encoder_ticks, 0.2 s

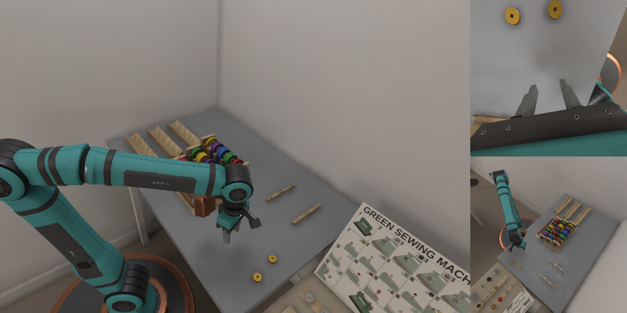R joints 10 -22 123 1 80 -142, 422 -59 78, 0 2 -100, -74 -67 -1, 44. Camera 246 -585 811, 24 76 -61, 96 -26 6
2161,1797,3443,2060,2954,431,44

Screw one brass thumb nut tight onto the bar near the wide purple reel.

2252,1848,3416,2052,2928,285,44
